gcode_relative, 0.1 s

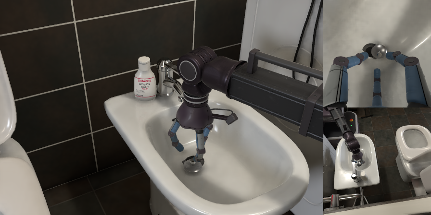R 289 -621 61, 0 0 -100, 96 28 0, 48, tips 0 -32 146, 28 16 146, -28 16 146. Camera 686 -32 680, -38 -73 -57, -88 47 -1

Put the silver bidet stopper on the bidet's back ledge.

G91 G1 X0.0 Y0.0 Z0.0 A0.0 B0.0 C0.0 S48.1
